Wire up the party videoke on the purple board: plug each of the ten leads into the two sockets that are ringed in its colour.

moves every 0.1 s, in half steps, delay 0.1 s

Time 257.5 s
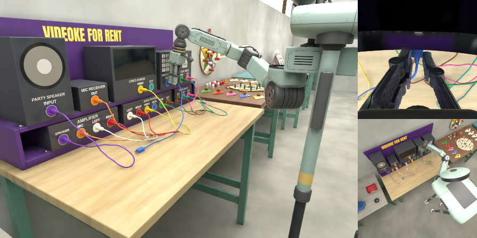C518 R493548566484598509550500587016e587520561

R494500502
R494500502
R493500503501500502500
R493500503502500499500
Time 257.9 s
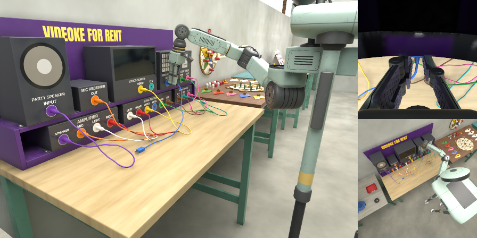C518 R493548566484598509550500587016e587520561

R493500503
hold
R493500503
R491502505500500500500
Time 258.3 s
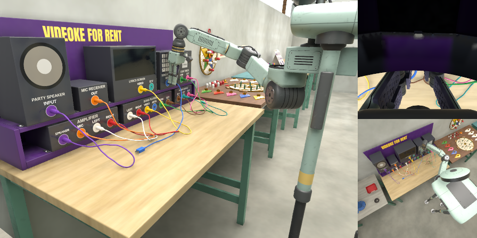C518 R492548566486599510550499586016e585519560

hold
R491502505
R493502503498500501500
hold
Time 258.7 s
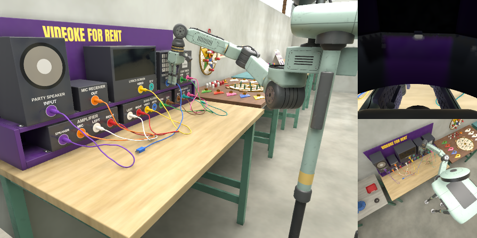C518 R492548566487599509550499586016e584519560

R494502505
R494502505501500502500
hold
hold
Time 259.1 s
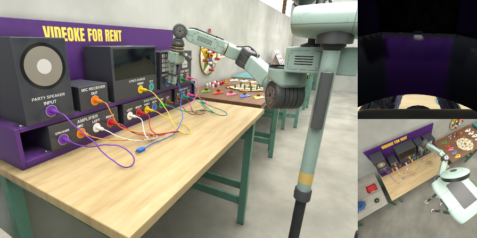C518 R492548566488599508550499586016e584519560

R494502502
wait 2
R495502504500500500500
hold
R497502503
hold
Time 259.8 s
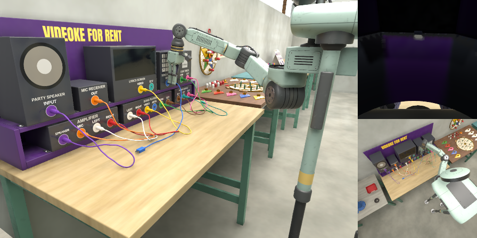C518 R492548566488599508550499587016e583519560

hold
R494502502
hold
R493502503
hold
R491502505
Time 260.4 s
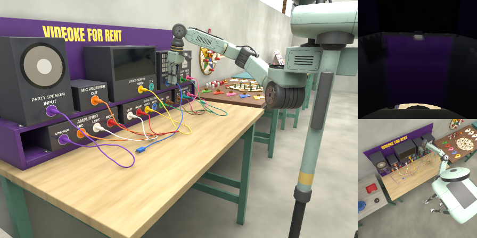C518 R492548566489599508550499586016e583519560

hold
hold
R493502503500500503500
hold
R493502503500500500500
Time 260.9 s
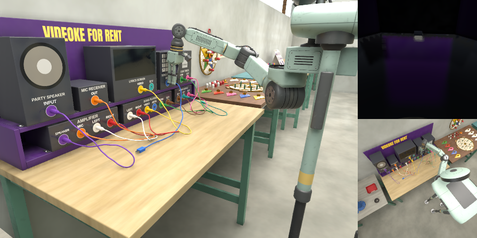C518 R492548566489599507550499586016e583519560

R498502501
hold
hold
hold
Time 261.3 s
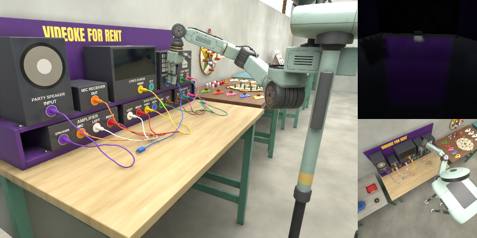C518 R492548566489599508550499586016e583519560

hold
hold
R493502503502500506500
R488502507504500515500
R484500508504500515500
